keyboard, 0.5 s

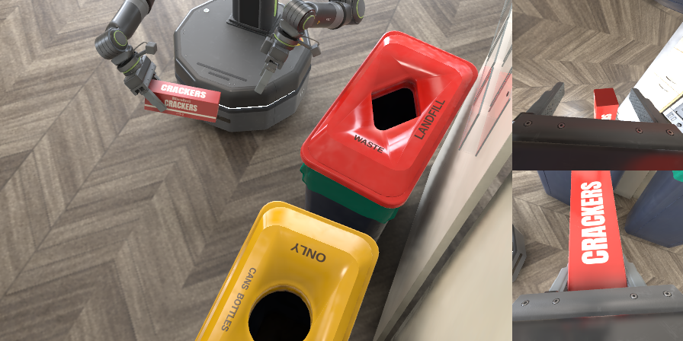R -226 1304 1063, 60 75 -28, -9 -28 -96, 59. L 46 1248 1090, -43 84 -34, -14 -43 -89, 100. Camera 1867, 2 84 54, 100 -2 0

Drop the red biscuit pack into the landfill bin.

R> d22 r37 w7 k3 q8 j4 x4 L> a56 r6 w1 i5 q2 j16
